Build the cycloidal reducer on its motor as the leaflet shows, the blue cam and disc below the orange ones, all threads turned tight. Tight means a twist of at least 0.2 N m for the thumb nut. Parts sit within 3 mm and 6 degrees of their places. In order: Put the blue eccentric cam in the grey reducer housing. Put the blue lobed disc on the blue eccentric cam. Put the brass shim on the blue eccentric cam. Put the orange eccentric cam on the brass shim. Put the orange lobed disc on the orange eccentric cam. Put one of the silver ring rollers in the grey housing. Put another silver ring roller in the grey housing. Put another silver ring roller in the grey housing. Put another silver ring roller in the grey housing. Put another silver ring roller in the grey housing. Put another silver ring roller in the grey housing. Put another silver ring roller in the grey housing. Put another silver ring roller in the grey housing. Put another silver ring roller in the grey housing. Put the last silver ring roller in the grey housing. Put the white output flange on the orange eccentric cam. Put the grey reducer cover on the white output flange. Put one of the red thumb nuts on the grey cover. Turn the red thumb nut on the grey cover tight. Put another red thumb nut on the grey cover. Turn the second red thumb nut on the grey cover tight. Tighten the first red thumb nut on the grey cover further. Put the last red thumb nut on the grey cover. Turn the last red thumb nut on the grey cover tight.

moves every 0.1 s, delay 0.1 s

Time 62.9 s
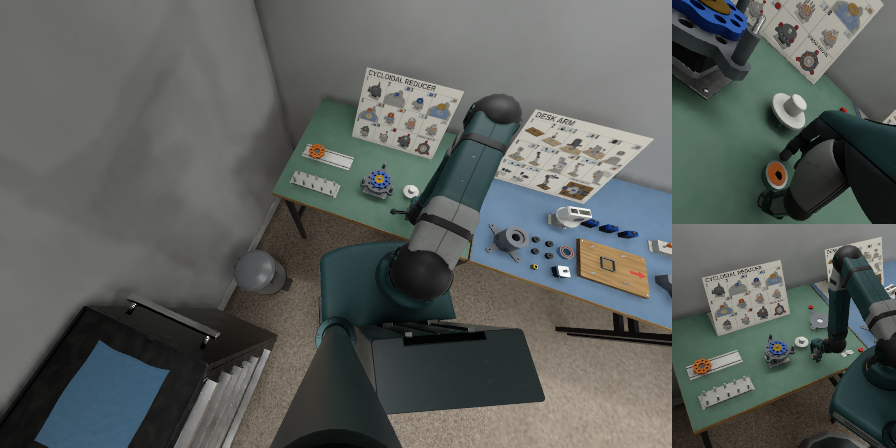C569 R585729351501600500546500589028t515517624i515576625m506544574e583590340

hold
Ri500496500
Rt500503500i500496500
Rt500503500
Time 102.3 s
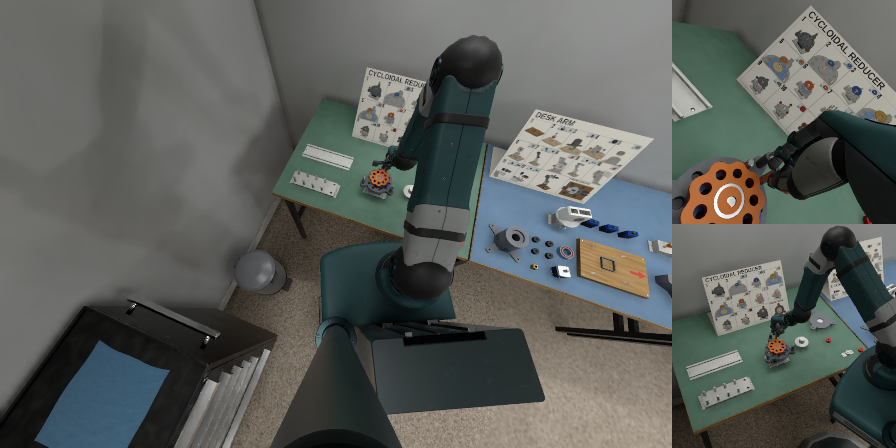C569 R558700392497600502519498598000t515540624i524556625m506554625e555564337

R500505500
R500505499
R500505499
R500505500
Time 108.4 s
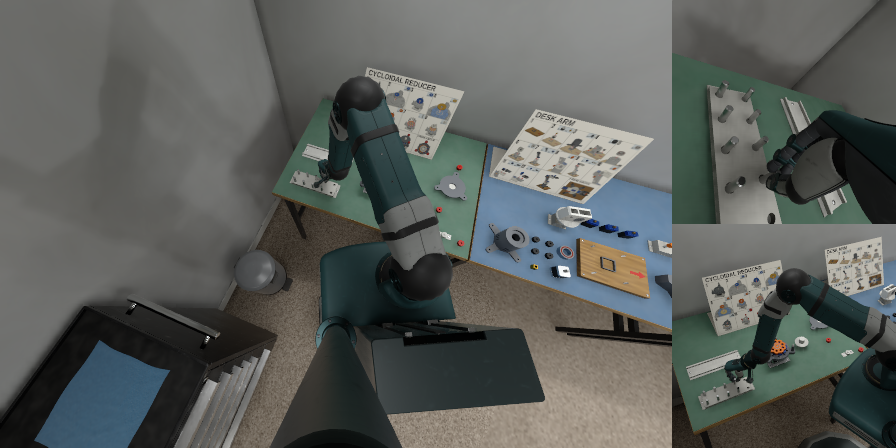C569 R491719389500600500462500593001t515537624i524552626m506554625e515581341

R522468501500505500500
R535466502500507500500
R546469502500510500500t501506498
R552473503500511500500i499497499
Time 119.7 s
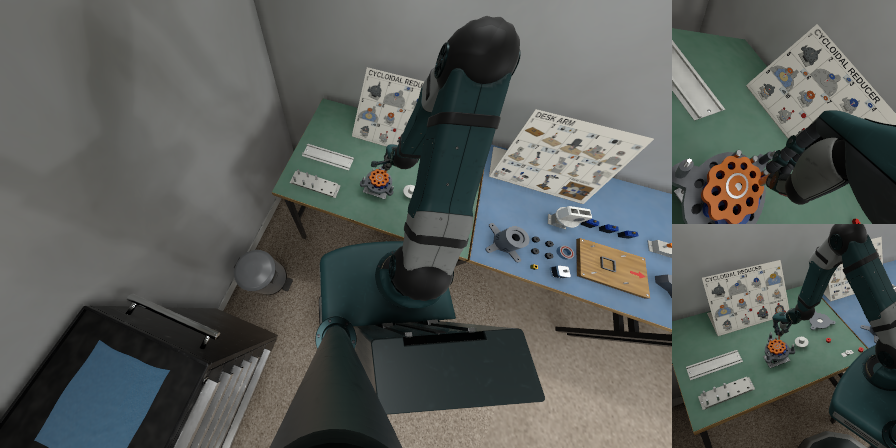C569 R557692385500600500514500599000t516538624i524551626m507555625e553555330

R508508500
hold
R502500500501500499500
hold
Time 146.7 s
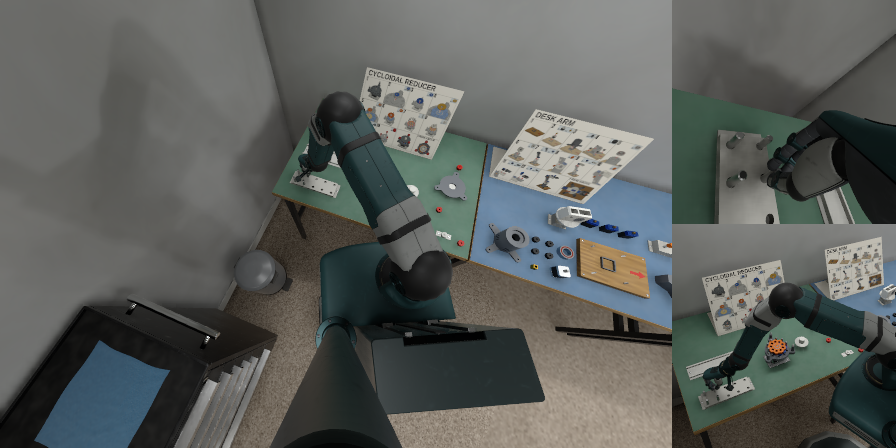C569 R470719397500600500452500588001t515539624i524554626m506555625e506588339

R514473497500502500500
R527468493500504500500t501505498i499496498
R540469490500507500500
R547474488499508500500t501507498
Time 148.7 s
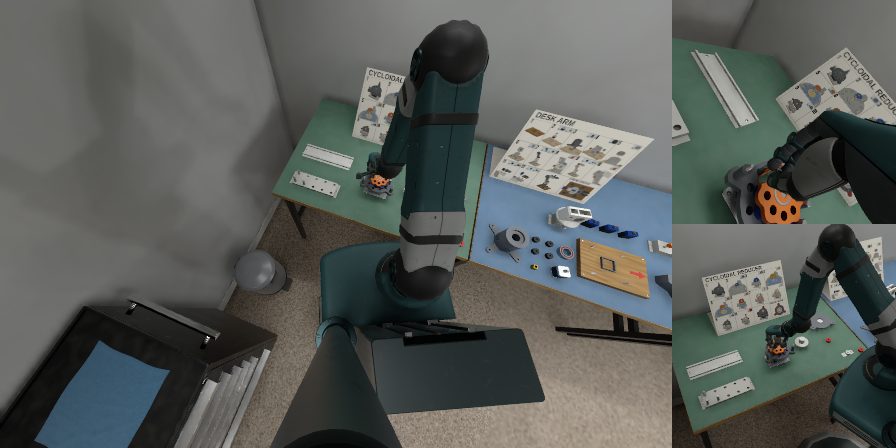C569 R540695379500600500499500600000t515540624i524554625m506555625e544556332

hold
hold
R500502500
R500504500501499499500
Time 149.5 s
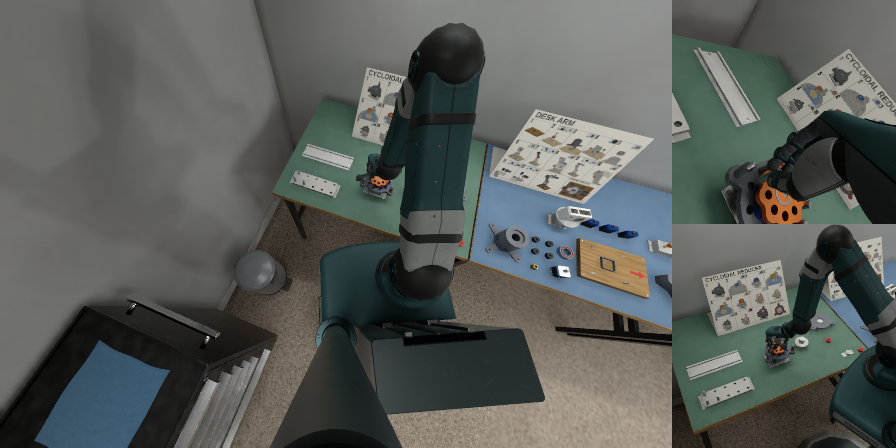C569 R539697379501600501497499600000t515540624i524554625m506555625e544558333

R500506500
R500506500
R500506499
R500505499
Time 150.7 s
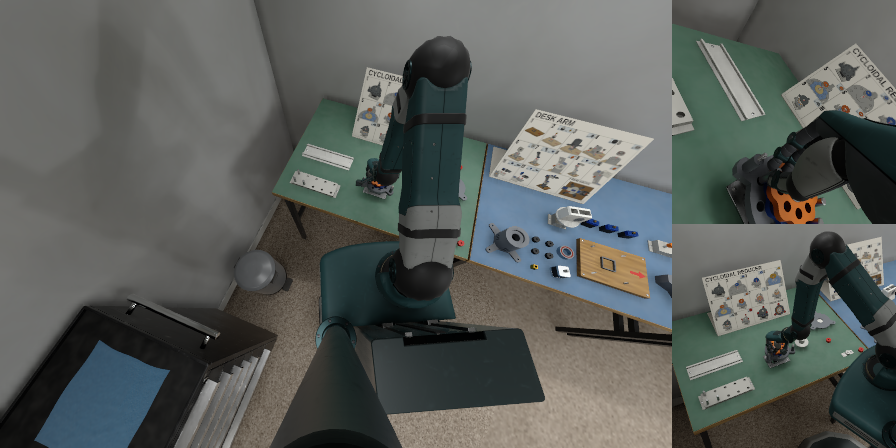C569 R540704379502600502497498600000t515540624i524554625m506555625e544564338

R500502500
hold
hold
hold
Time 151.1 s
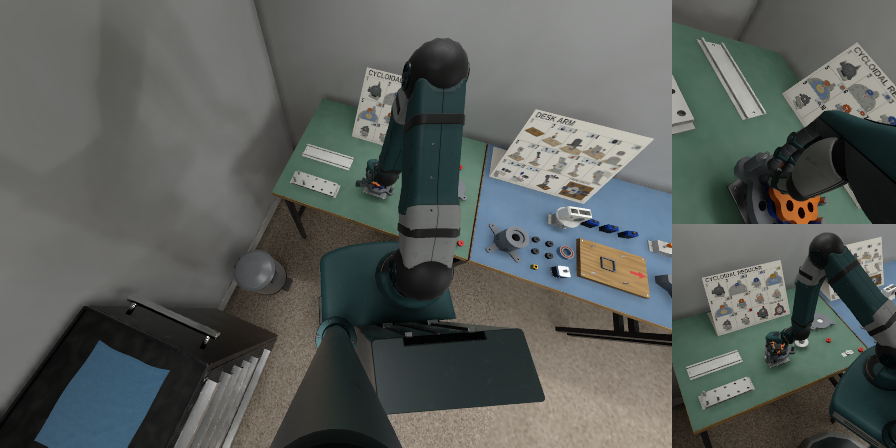C569 R540705379502600502497498600000t515540624i524554625m506555625e544565339

hold
Rt501505498i499497499m500498499
Rt500499500i499502500m500502500
Rt500494500i500506500m500505500
Rt500493501i500507500m500506501
Rt500493501i500506500
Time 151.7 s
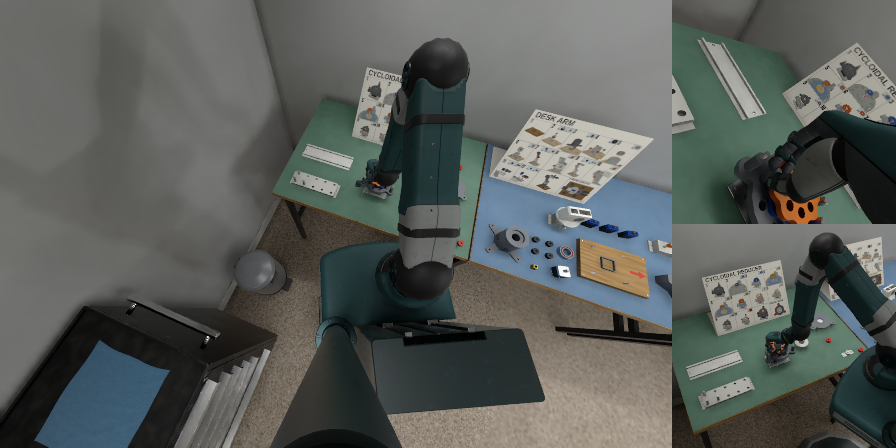C569 R540705379502600502497498600007t515536624i524558625m506559625e544565339

Rt500497500i500503500m500502500
hold
hold
hold
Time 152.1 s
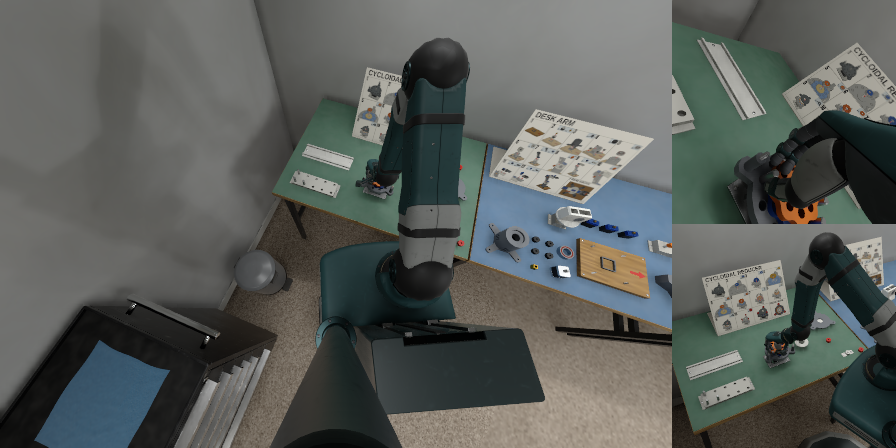C569 R540705379502600502497498600015t515532624i524562625m506562625e544565339

hold
R500495500
R500487500
R490479501500497500500
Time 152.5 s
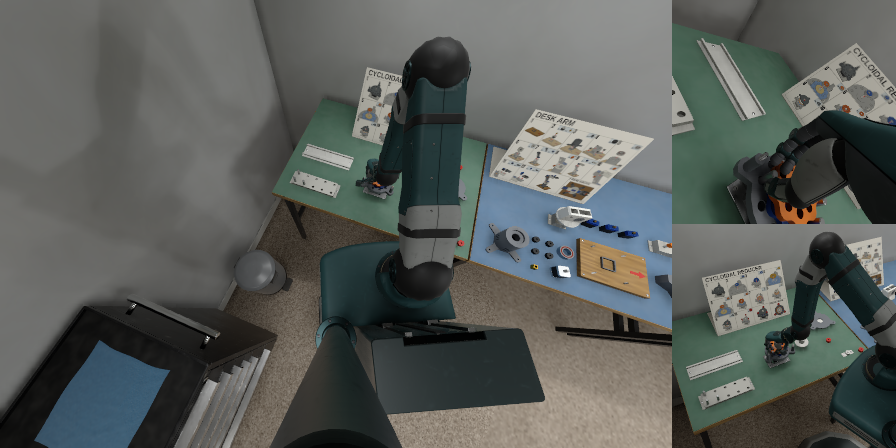C569 R540703379502600502497498600015t515532624i524562625m506562625e544565338

R475476503499494500500
R459482504499490500500
R448492505499488500500
R443502506499487500500
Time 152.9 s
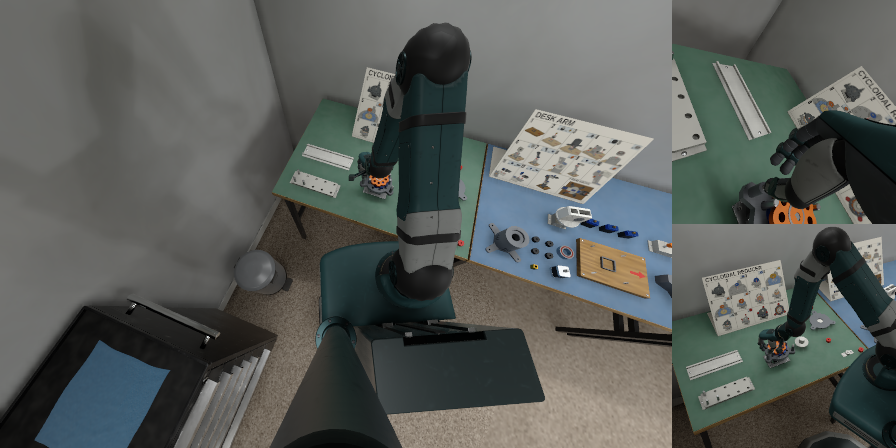C569 R528696380502600501486499599015t515532624i524562625m506562625e539557333

R441508506499487501500
R441511505499488501500
R441512505500488501500
R441512505500489501500
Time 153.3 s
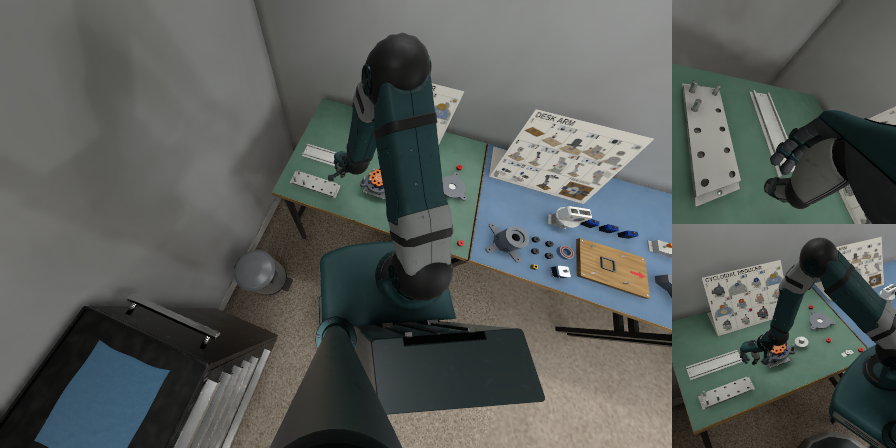C569 R506699383501600500469500595015t515532624i524562625m506562625e526561333

R441513506500489501500
R441512505500490501500
R441512505500490501500
R447516504500492501500
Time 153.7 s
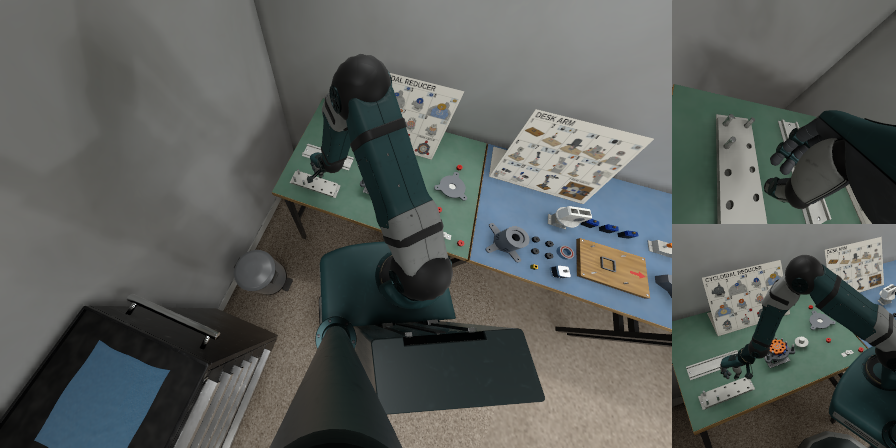C569 R482704385501600500455500589015t515532624i524562625m506562625e514568333

R456523503500493501500
R471527502
R485528501501498501500
R495525500
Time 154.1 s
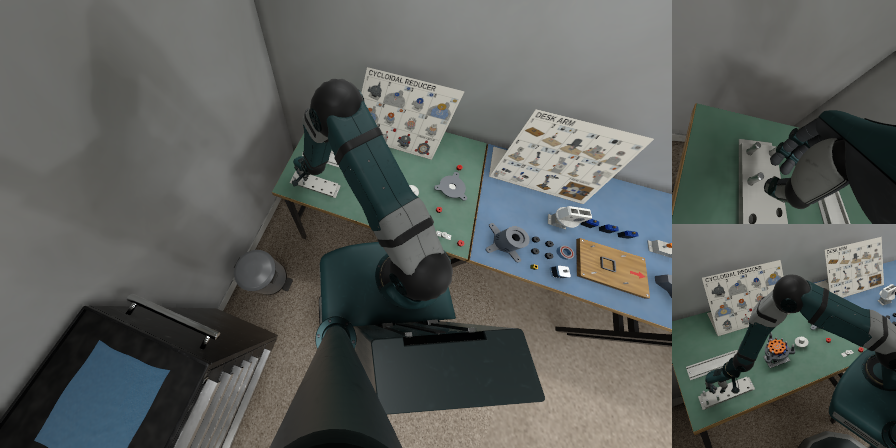C569 R467713387500600499448501585015t515532624i524562625m506562625e504578334

R499522499
R500514499
R500507500
hold
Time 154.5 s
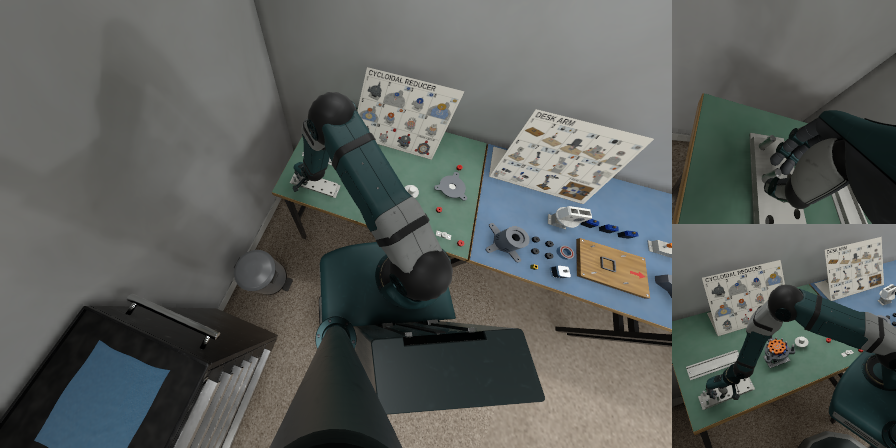C569 R466721387500600500447500585015t515532624i524562625m506562625e502586336

hold
Rt500501500i500499500m500499500
Rt500505500i500495500m500495500
hold
Rt500504500i500495500m500495500
Rt500504500i500495500m500495500
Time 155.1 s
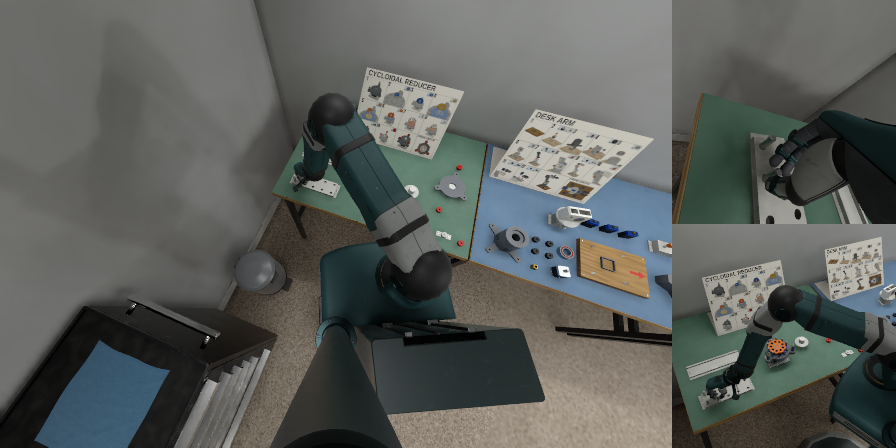C569 R466721387500600500448500585008t515536624i524558625m506558625e502587337

Rt500504500i500495500m500495500
Rt500499500i500494500m500500499
Rt500503499i499498499m500499499
Rt501508497i499498498m500497498
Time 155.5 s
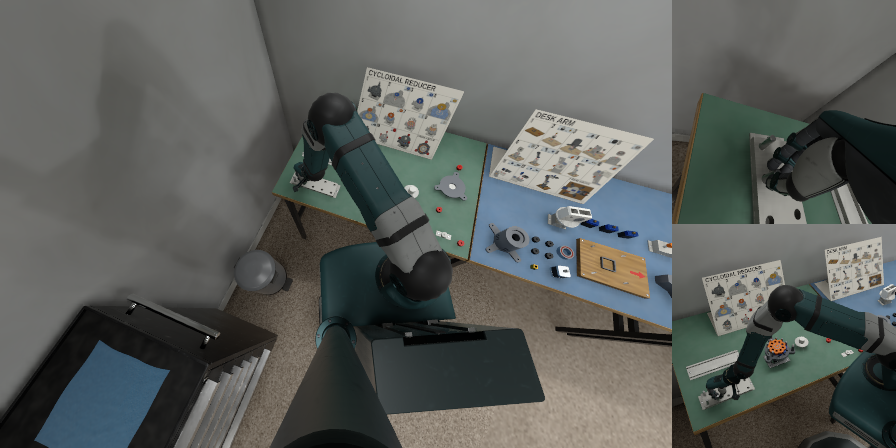C569 R466721387500600500448500585003t515537625i525554626m506555626e502587337

Ri499500499
Rt501505498m500498499
Ri499498499
Rt500503499
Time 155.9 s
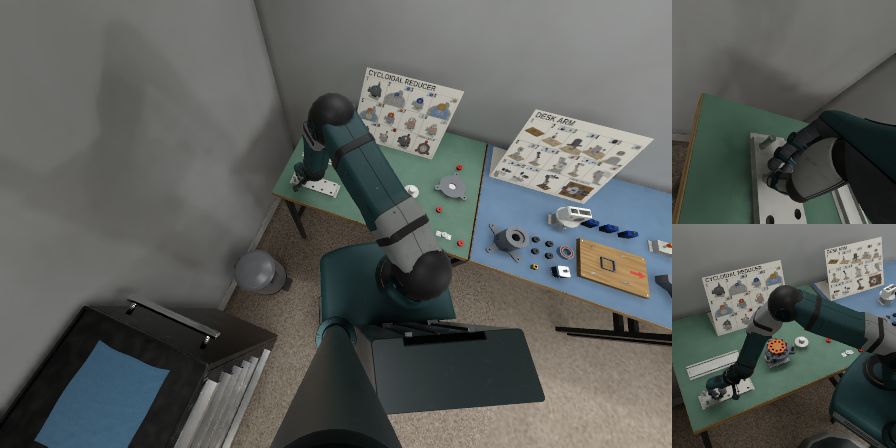C569 R466721387500600500448500585001t515539624i524555626m506555625e502587337

R500497500i499497499m500497499
R500493500
R500489500
R501485499
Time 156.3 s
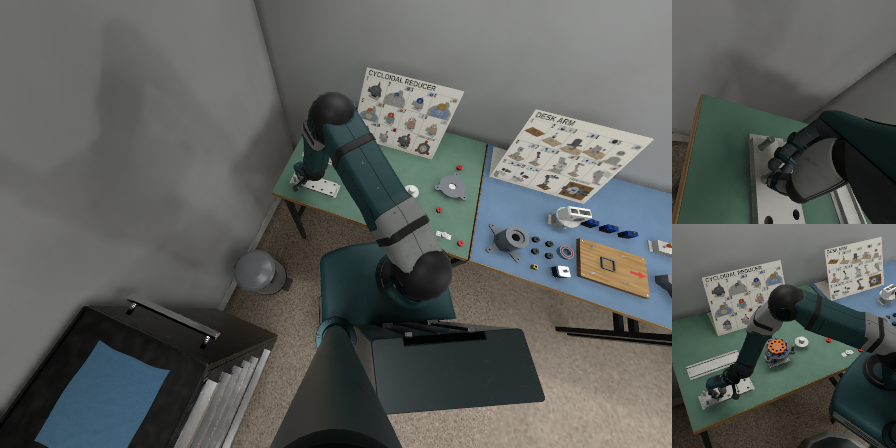C569 R466720387500600500448500585001t515538624i524554625m507555625e502586336

R508479498500501500500
R519471497500503500500
R532469496500505500500
R542472494499507500500
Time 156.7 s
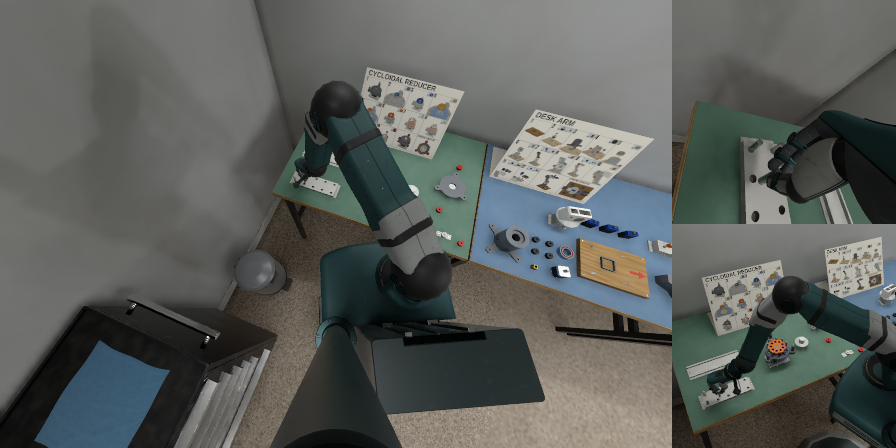C569 R470712386500600501449499586001t515538624i524554625m507554625e505578334

R549477492499508500500t500506499
R552479492500509500500t500507498
R553480492500510500500i499497499
R554480493499510499500t501507498i499496499m499496499
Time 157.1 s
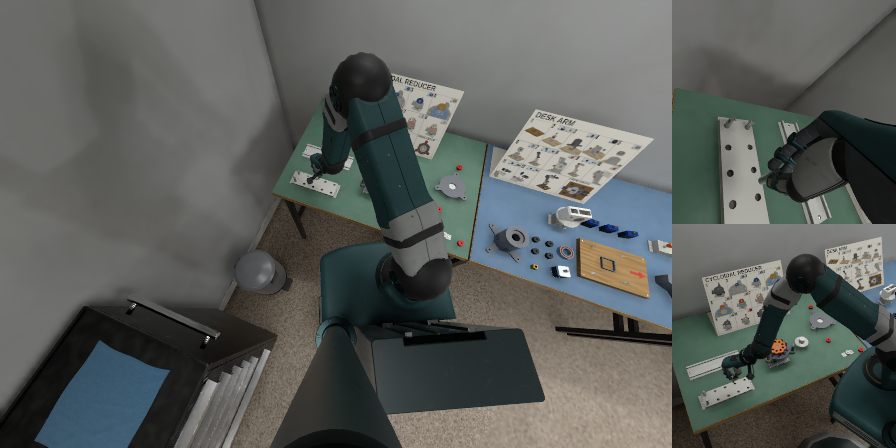C569 R488701383499600501459499591001t515539624i524554626m507555625e515565332

R554481493499511499500
R554481493500511499500m500496498
R555482492500512500500
R555485492499513500500
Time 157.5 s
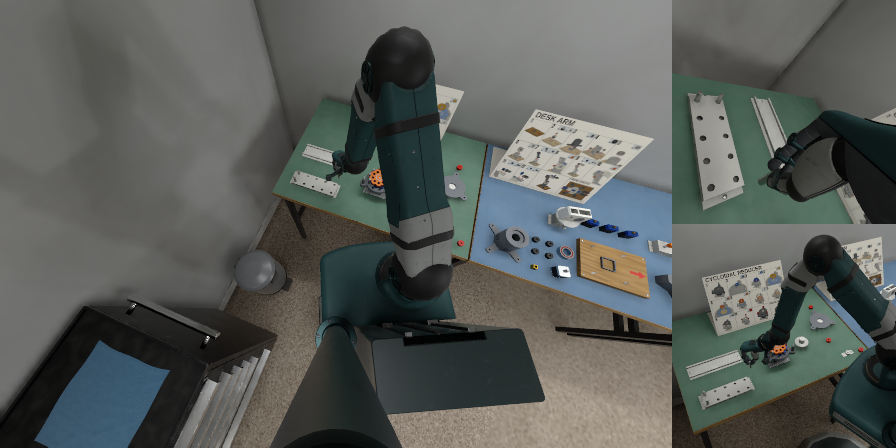C569 R509693380500600501473499596000t515539624i524554626m506554625e527556329

R556489492499513500500
R558494493500513499500
R559498492500514499500
R559501492500515499500
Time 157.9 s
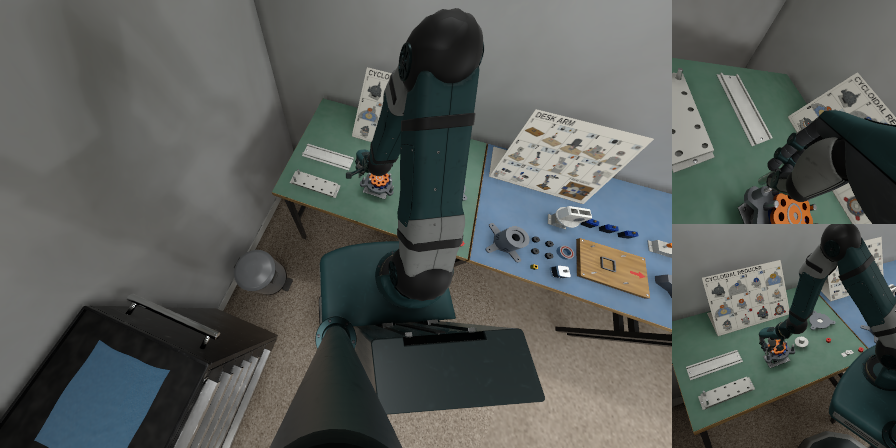C569 R530688376499600500491500600000t515539624i524554626m507554625e539550326

R556504492500514500500
R552508493500513499500
R538513495500510499500
R521517498
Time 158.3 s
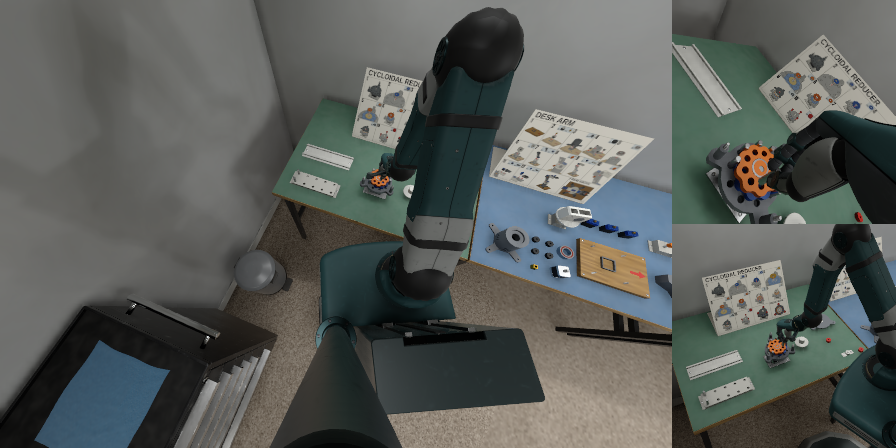C569 R552690373500600500511500599000t515539624i524554626m507554625e551551326

R508515499
Rt500504498i500497498m500498499
hold
R501500500t500504499i499497499
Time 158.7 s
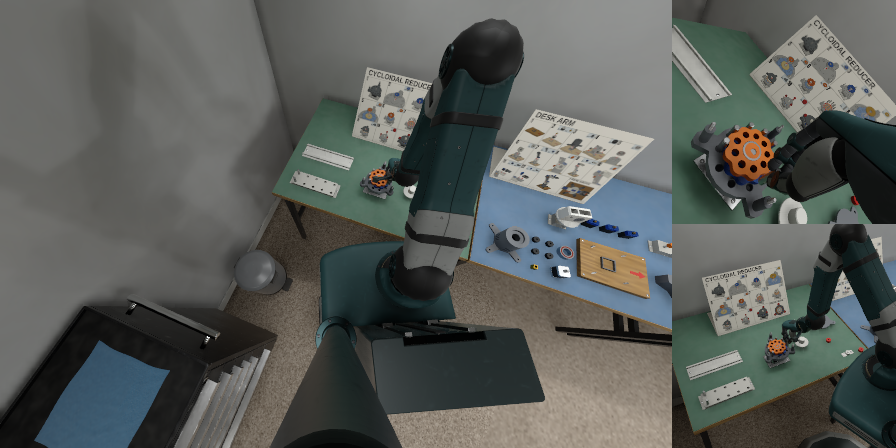C569 R557695372500600501515499599001t515539624i524554626m507554625e554555330

hold
R500502500
R500504499501499499500
R501505499502498498500
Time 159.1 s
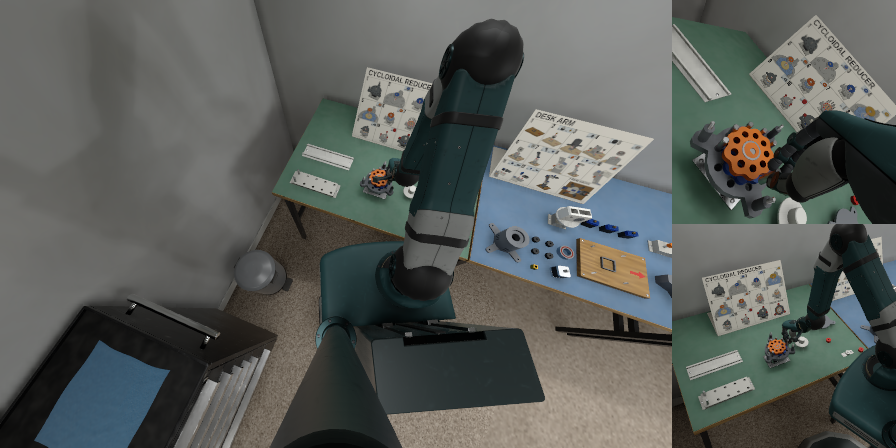C569 R557695373500600501515499599001t515538624i524554626m507554625e554555330

R501506500
R500506500502499499500
R500506500
R500506500
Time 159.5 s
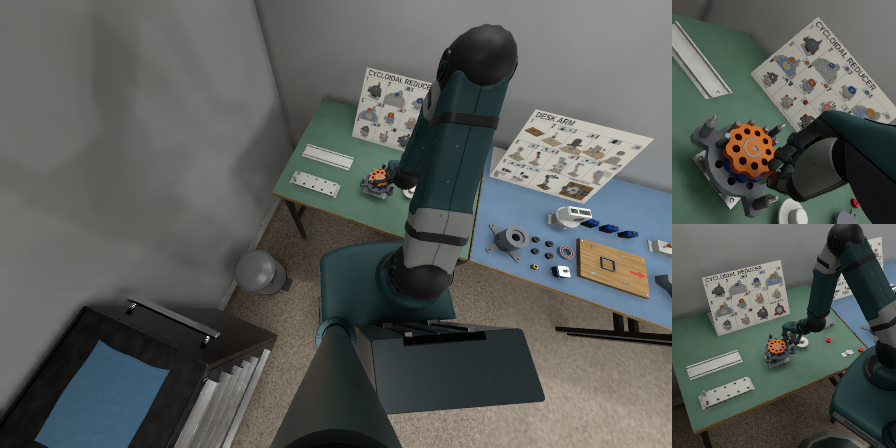C569 R557697373502600503513497599001t515538624i524554626m507554625e555558332

R500506501
R500506500
R500506500
R500506500
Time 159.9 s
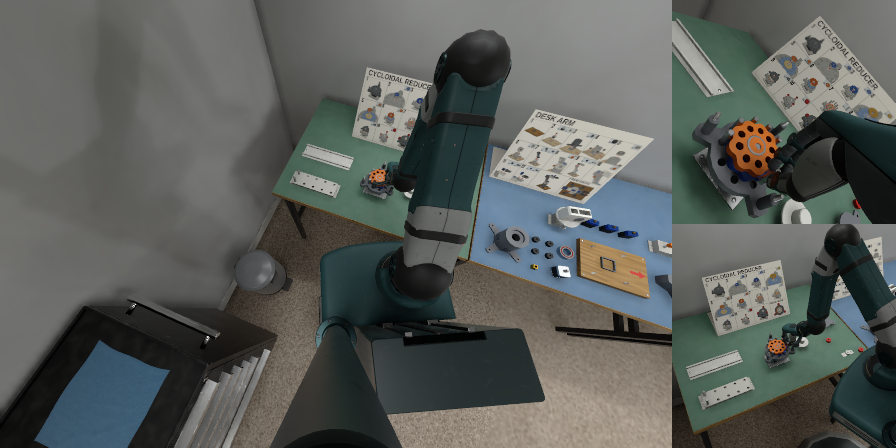C569 R557700373502600504513496599001t515538624i524554626m507554625e555561334

R500506500
R500506500
R500506501
R500505500
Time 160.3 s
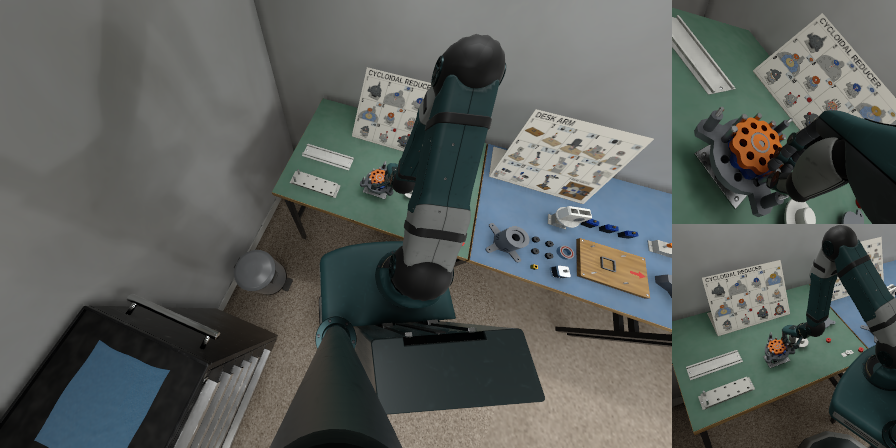C569 R557703373502600504513496599001t515538624i524554626m507554625e555563336

R500504500
R500504500
R500503500
hold
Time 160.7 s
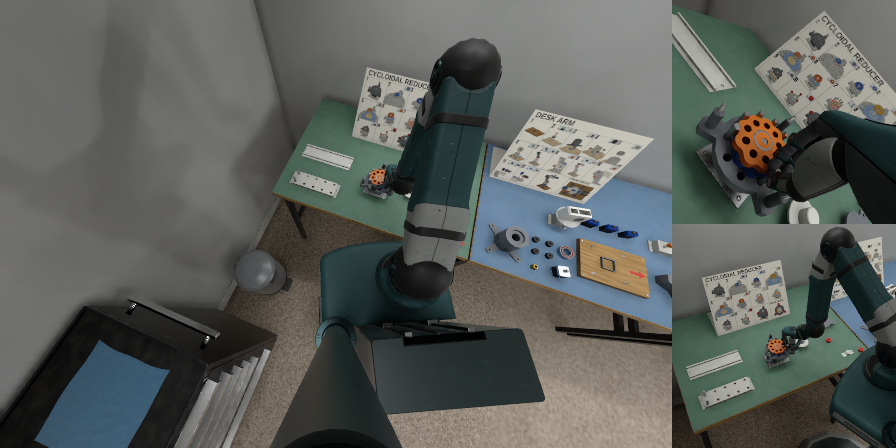C569 R557704373502600504513496599001t515538624i524554626m507554625e555565338

hold
Rt500504499i500498499
Rt500502500i500499500m500499500
Rt500499500i500501500m500501500
Rt500497500i500503500m500503500
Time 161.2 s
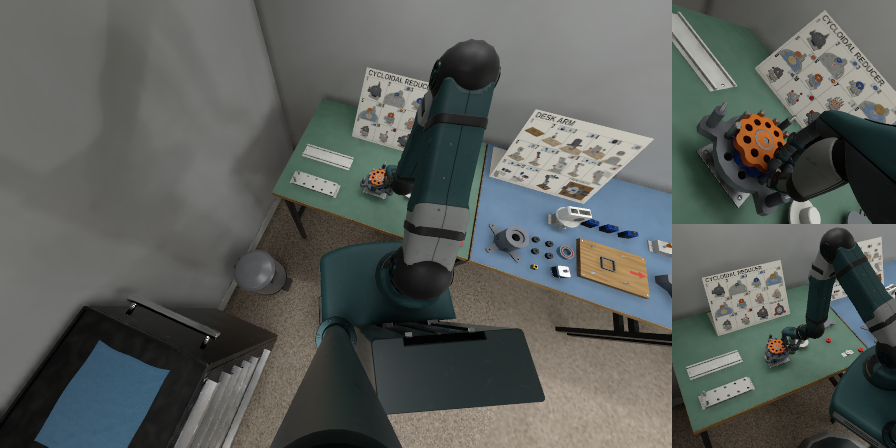C569 R557705373502600504513496599002t515538624i524554626m507555625e555565338

Rt500495500i500505500m500505500
Rt500494500i500507500m500507500
Rt500497500m500505500
Ri500503500m500502500
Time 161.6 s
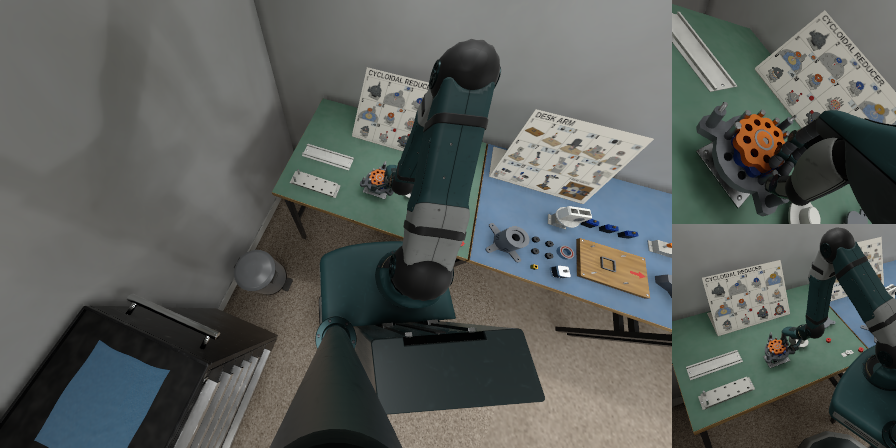C569 R557705373502600504513496599011t515533625i524559626m507560625e555565338

hold
Ri500499500
R500499500
R500492500
R498484501500499500500
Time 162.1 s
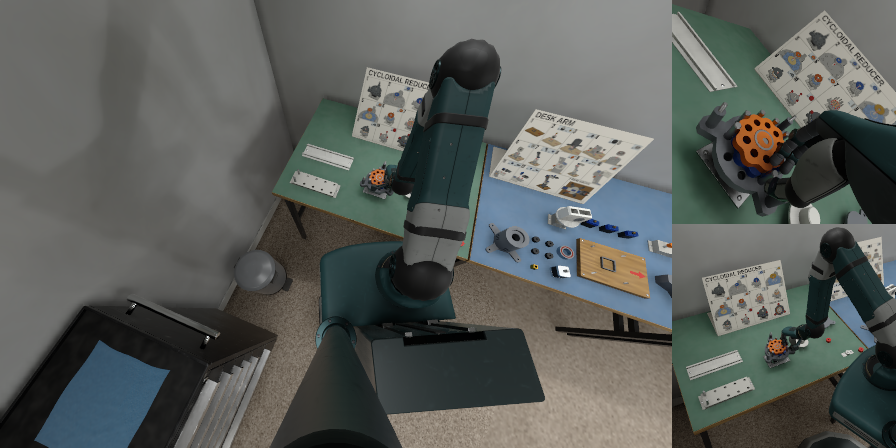C569 R557704373502600504513496599014t515532624i524561626m507562625e555565338

R484479504499495500500
R467478509499491500500
R453484514498488500500
R445492516498486501500
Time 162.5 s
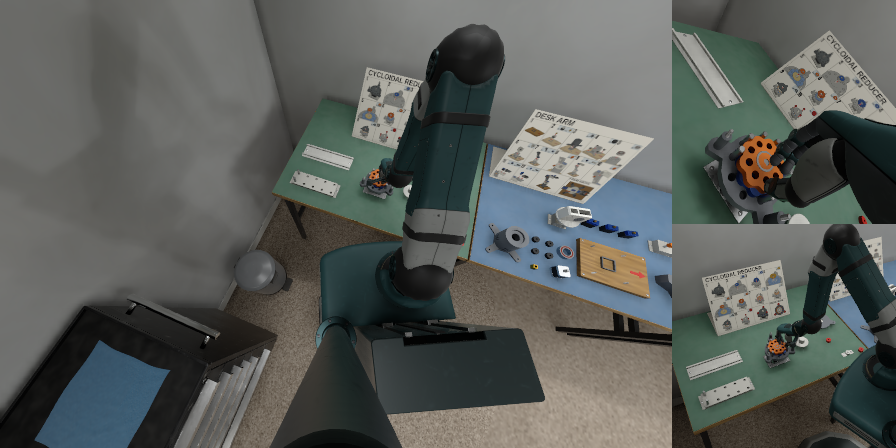C569 R549696375502600503504497600014t515532624i524561626m507562625e551558333

R442498517498486501500
R441500517499486501500
R441503517499487501500
R440505516499487501500
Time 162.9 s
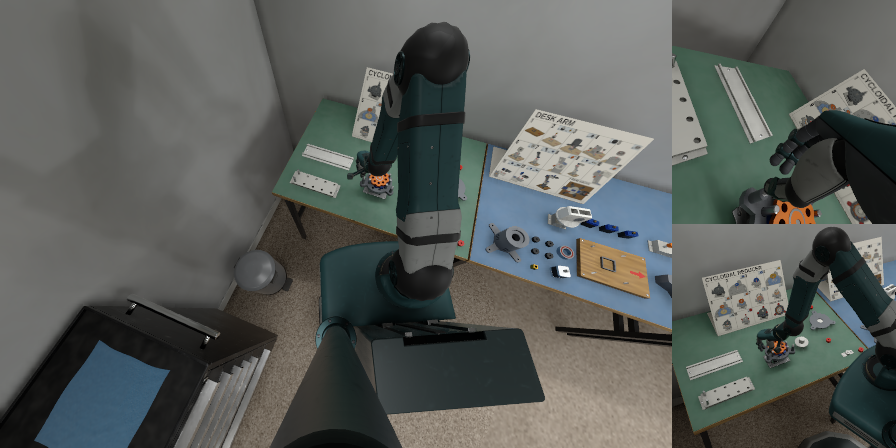C569 R526695382502600501485499599014t515532624i524561626m507562625e538557332

R440508516500488501500
R441510516500489501500
R441511515500490501500
R441511515500490501500
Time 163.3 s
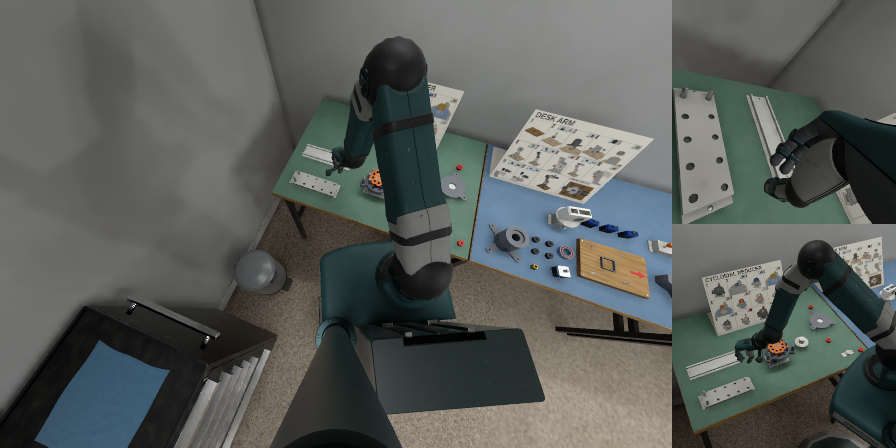C569 R503699389501600500469500595014t515532624i524561626m507562625e525562334

R442511515500490501500
R442511516500491501500
R442511516500492501500
R443512515501492501500
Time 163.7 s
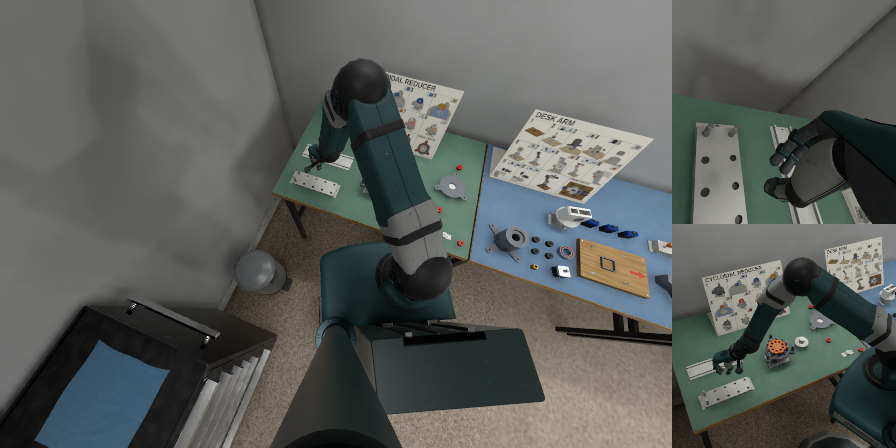C569 R480703395501600500457501590014t515532624i524561626m507562625e514571335

R450516513501493501500
R459522511500495501500
R474527507500497501500
R488528503
